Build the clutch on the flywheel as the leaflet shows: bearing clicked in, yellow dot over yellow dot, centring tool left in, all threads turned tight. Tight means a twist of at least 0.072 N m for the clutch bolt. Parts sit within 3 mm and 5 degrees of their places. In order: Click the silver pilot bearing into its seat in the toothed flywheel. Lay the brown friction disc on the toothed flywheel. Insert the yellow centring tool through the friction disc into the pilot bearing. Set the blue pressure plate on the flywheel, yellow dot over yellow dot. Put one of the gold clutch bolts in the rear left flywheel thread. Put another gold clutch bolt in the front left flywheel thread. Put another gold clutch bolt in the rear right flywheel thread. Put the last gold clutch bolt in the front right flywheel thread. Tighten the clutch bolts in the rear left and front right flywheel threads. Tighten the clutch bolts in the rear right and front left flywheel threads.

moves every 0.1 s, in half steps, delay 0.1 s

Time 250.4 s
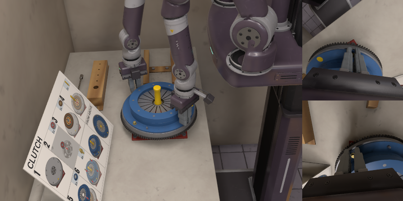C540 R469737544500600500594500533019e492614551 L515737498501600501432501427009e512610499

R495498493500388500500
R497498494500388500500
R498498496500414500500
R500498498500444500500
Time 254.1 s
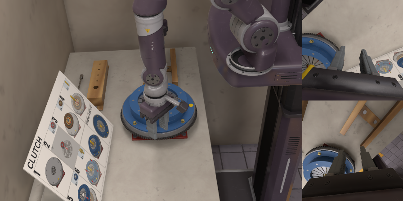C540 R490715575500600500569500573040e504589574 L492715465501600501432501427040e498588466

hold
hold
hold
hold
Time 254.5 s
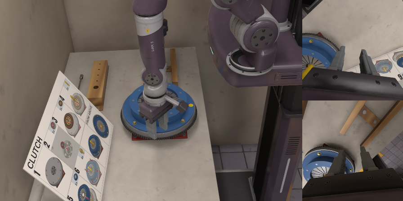C540 R490715575500600500569500573040e504589574 L492715465501600501432501427040e498588466

hold
hold
hold
hold
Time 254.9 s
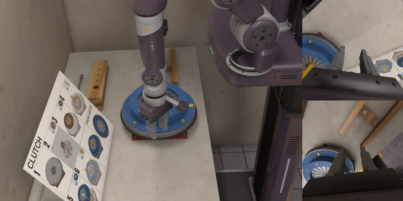C540 R490715575500600500569500573040e504589574 L492715465501600501432501427040e499588466

hold
hold
hold
hold
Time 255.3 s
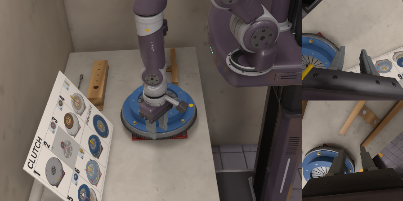C540 R490715575500600500569500573040e504589574 L492715465501600501432501427040e499588466

done
